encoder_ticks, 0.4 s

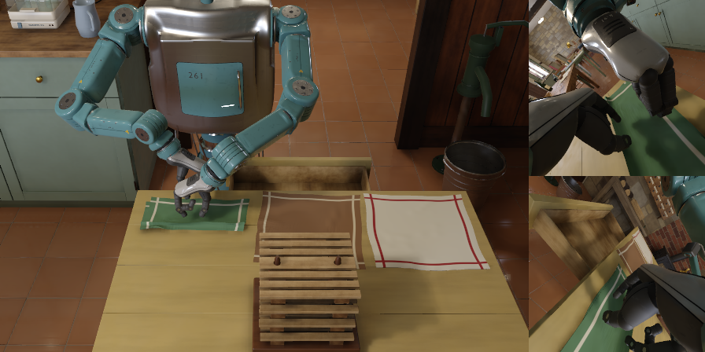R joints 68 27 -65 99 68 -63 -33, 519 -20 835, 25 -1 -97, 1 100 -1, 16, tips 15 25 124, 15 69 125, 6 43 74. L joints 85 8 -77 51 100 -65 -55, 591 -20 836, 0 0 -100, 0 100 0, 17, tips 15 -24 124, 15 -69 125, 6 -43 74. Torso joints 229. Base. Camera 1622 161 1779, -78 0 -62, 0 100 0
2824,2354,1313,3170,2822,1327,1669,16,15,25,124,15,69,125,6,43,74,3016,2134,1174,2633,3189,1313,1421,17,15,-24,124,15,-69,125,6,-43,74,229,0,0,2048

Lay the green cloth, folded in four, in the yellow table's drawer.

2812,2351,1308,3157,2814,1342,1657,17,15,26,124,15,69,125,6,43,74,3004,2122,1177,2603,3188,1317,1395,17,15,-24,124,15,-69,125,6,-43,74,229,0,0,2048
